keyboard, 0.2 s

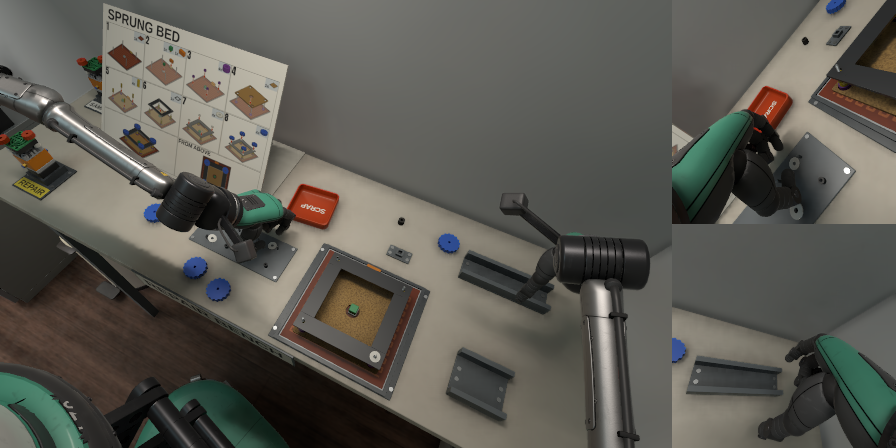R 346 496 243, 0 100 0, 78 0 62, 58, tips 15 -3 124, 15 97 125, 6 44 74, -10 40 66, -22 39 60. L -101 581 351, 0 100 0, -72 0 -69, 15, tips 18 -26 107, 17 -68 108, 6 -44 74, -10 -40 66, -22 -39 59. Base. Camera 603, 3 83 56, 100 -4 0

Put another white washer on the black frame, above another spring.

R> x1 L> f12
